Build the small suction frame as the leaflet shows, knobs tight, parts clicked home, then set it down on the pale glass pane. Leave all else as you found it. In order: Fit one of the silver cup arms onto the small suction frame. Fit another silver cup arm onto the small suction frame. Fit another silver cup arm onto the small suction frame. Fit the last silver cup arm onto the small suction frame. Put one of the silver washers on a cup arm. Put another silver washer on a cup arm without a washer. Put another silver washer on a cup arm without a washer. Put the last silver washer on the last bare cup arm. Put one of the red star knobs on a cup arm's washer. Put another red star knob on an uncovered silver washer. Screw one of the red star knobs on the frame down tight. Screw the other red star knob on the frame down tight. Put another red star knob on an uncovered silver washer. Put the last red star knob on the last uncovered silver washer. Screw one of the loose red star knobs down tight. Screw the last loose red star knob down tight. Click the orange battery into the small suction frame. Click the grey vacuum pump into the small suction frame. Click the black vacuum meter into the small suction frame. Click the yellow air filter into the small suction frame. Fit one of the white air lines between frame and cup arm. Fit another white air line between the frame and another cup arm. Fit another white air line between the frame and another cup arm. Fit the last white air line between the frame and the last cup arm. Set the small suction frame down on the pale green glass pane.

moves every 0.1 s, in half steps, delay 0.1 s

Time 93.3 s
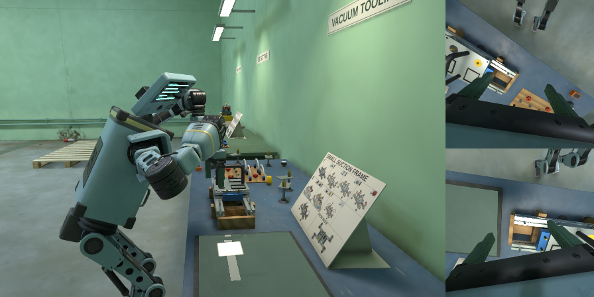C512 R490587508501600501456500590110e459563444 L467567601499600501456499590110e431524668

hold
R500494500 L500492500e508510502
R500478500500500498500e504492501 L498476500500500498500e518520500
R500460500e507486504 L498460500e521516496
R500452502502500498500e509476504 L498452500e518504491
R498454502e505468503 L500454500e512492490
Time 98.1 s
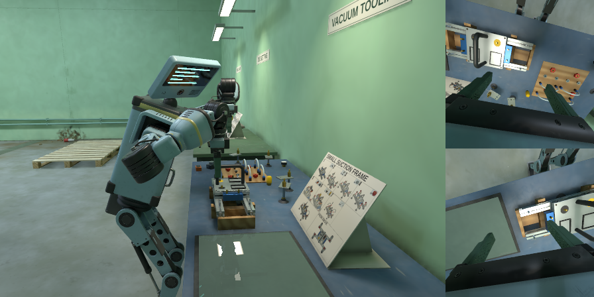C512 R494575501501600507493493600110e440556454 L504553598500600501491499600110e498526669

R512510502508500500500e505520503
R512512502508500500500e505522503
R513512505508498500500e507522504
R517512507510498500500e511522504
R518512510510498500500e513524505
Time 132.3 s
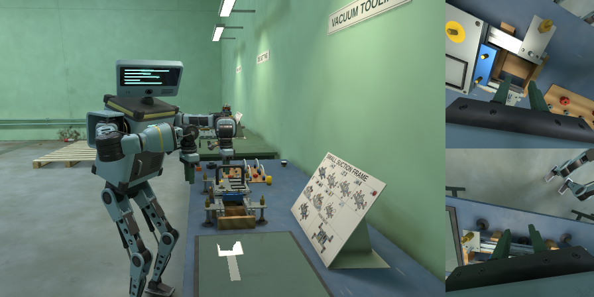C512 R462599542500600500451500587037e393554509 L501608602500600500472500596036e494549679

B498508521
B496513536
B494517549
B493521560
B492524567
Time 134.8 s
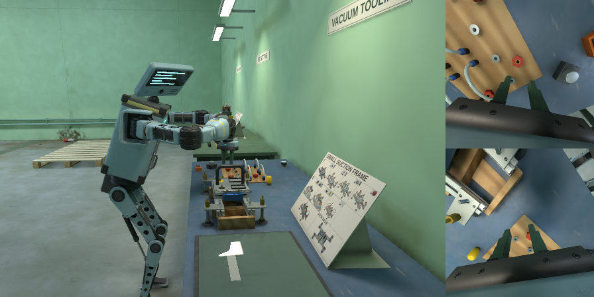C512 R507606635500600500412500547037e463557572 L508616704499600500418500557036e458553762

R559578551500490500500 L540562524500466500500
R559572551500490498500 L529546516500478500500
R549560540500494498500 L515524509500488498500
R535544529500496498500 L504508503
R517522516
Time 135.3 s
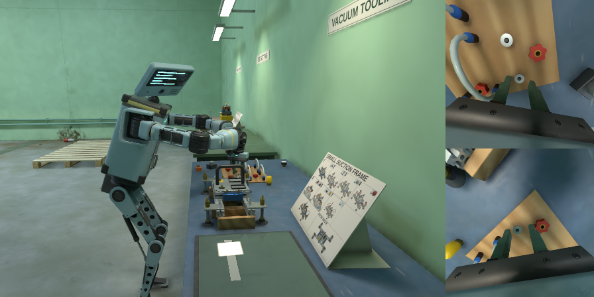C512 R520623646499600500409499541037e469565589 L514627708500600500409500541036e458559759

hold
R502500498
hold
R500500500
R500502500 L500502500
R502510498 L500510498
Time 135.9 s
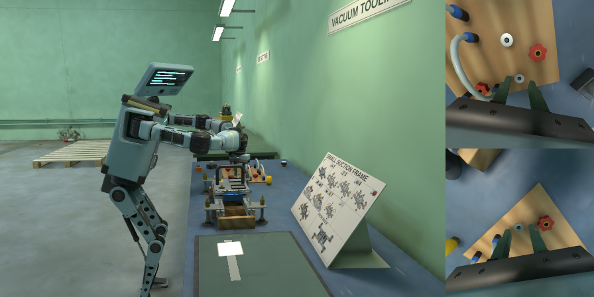C512 R521624647500600500409500541037e469565590 L514627708500600500409500541036e458559759

R505518497 L501518494
R505520497e500502502 L501520496
R502518498 L500518498
L500510500498500500500
hold
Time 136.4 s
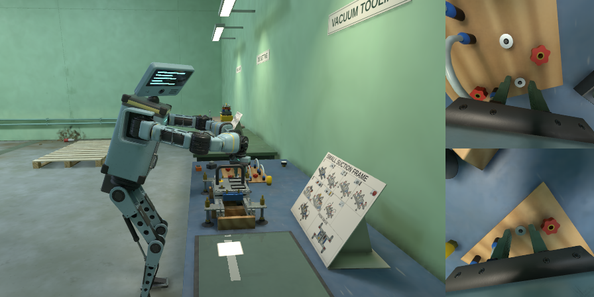C512 R522629646500600500409500541037e469567591 L514631707500600500409500541036e458561758

hold
R500500500500500500464 L500500500500500500464
hold
hold
hold
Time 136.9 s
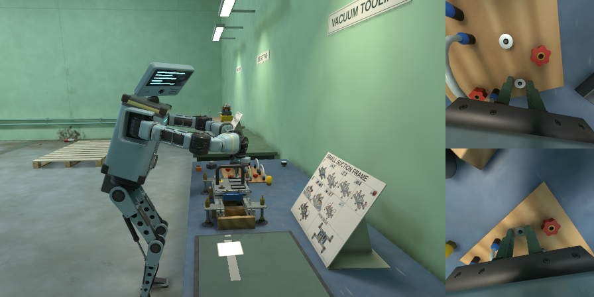C512 R522629646500600500409500541020e469567591 L514631707500600500409500541021e458561758

hold
hold
R500472500500502500500 L498480500
R500442500 L496456499500502500500
R500410500500504500500 L492430498500504500500
R500396498500506500500 L486420497500506502500
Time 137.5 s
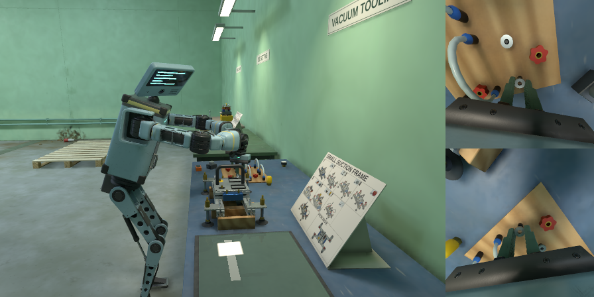C512 R522620646500600500409500542020e470562590 L514625707500600500409500542020e458557760

R502384498500508500500e506442499 L486414497500508500500
R500386500498510502500e505438503 L482420496500508500500
R500386500498510502500 L481436494500508500500
R500392500500510500500 L480458496502508502500
R502410500500510500500 L488478498
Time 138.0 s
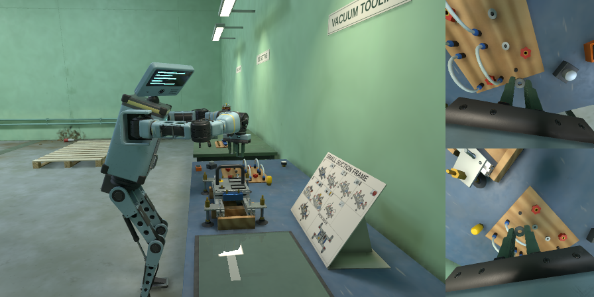C512 R522589646500600500413500550020e471547590 L509605706500600500412500548020e457547763

R502436500500510500500 L496494499500502500500
R502468500500508500500 L500502500
R500488500
hold
hold
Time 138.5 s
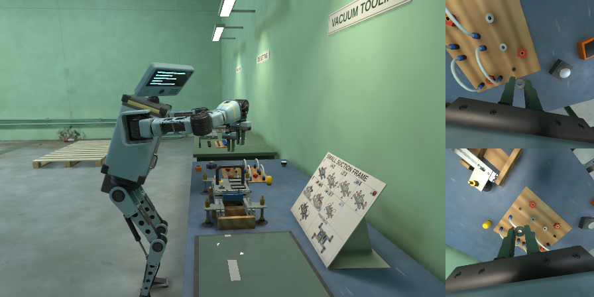C512 R522577646500600500416500555020e471543592 L509603706500600500413500550020e457547764

B500500499
B501497492
B502492480
B504486465
B505481452
B506476441
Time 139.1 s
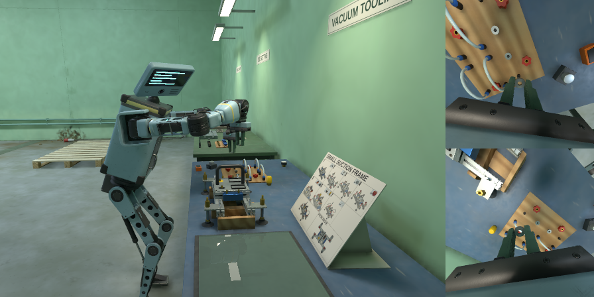C512 R521577631500600500421500561020e464543577 L512603692500600500417500556020e467547750

B506473434
B506472429
B506471427
B506472429
B506474434
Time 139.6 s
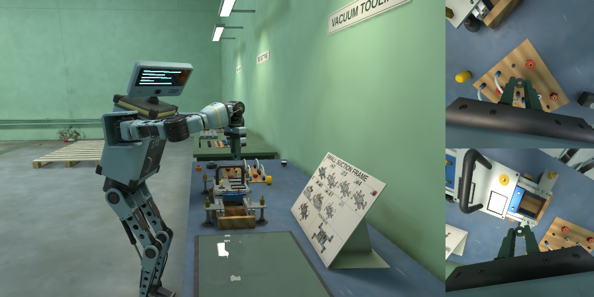C512 R508577579500600500439500579020e439543542 L515603640500600500434500576020e488547707

B506477442
B505481452
B503487465
B502492479
hold
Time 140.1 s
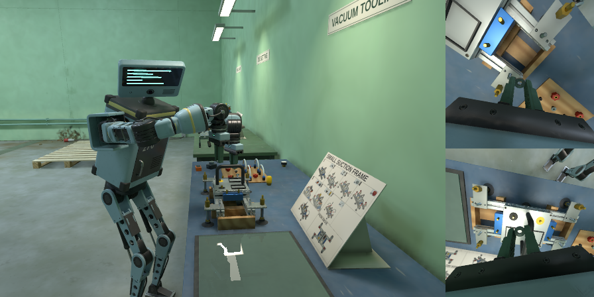C512 R491578545500600500455500589020e420543523 L510603604500600501449500586020e494547679

hold
hold
hold
hold
hold
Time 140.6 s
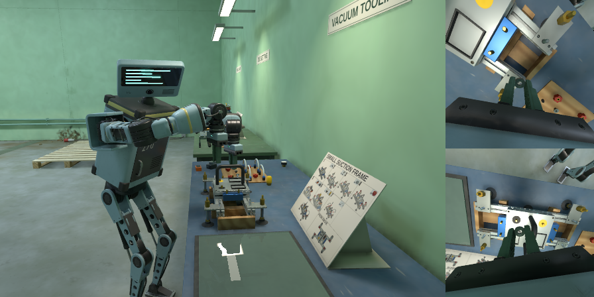C512 R491577545500600500455500589020e420543524 L510603604500600500450500586020e494547679

hold
hold
L515510499500494500500
L527518497500488500500
L531522498498488500500
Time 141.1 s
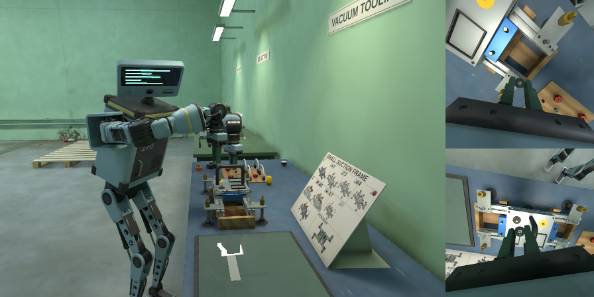C512 R491577545500600500455500589020e420543524 L511604603500600500447500585020e494548678

L529518500498490500500
L518512502500494500500
hold
hold
hold
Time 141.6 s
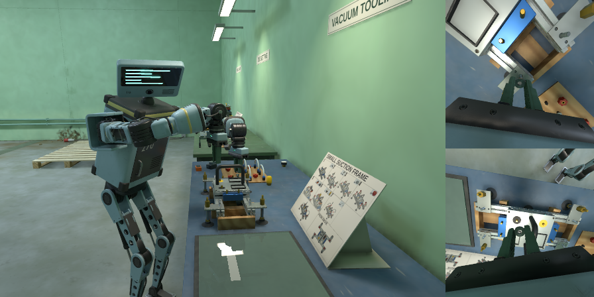C512 R491577545500600500455500589020e420543524 L516608603500600500442500582020e494550677

L500502500
L498506500502500498500
L498510500
L498512500
L500512500
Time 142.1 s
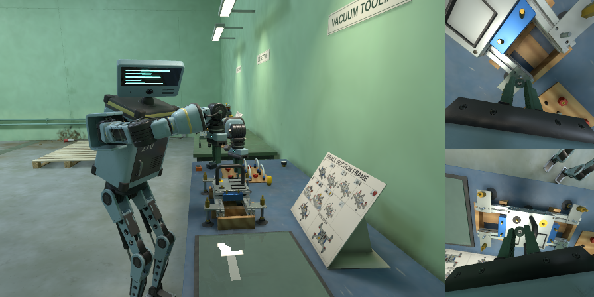C512 R491577545500600500455500589020e420543524 L516609603501600501442500582020e494550677

L500510500
L500510500
L500512500
L500512500
L500512500
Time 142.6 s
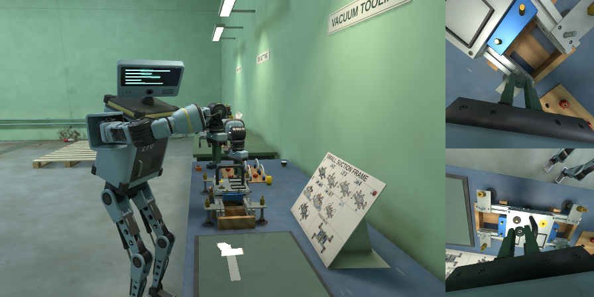C512 R491577545500600500455500589020e420543524 L516612603500600501442500582020e494552677

L500510500
L500510500
L500510500
L500508500
L500506500
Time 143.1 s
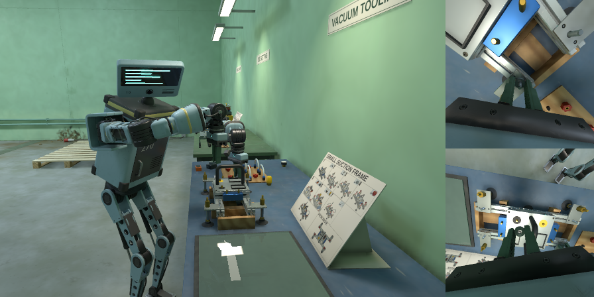C512 R491577545500600500455500589020e420543524 L516615603500600501442500582020e494553677

hold
L500500500
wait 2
L500500500500498500516
hold
L500500500500500500500
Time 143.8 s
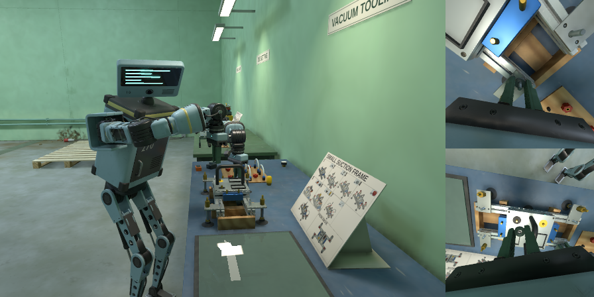C512 R491577545500600500455500589020e420543524 L516616603500600501442500581028e494553677

hold
L500486500
L500458502
L502446523500498500500
L502460560500494500500
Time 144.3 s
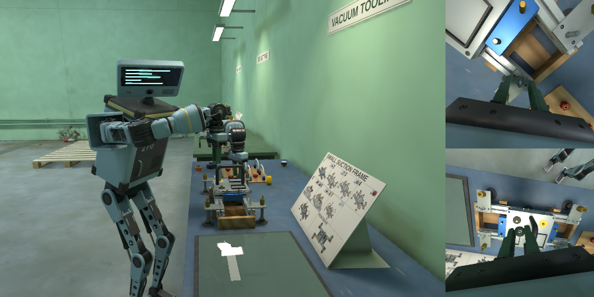C512 R491577545500600500455500589020e420543524 L516610604501600500442500581036e494550679

L504488593500492500500
L505518607500488500500
L506538611500486502500
L504544611500484502500
L505544609500484500500
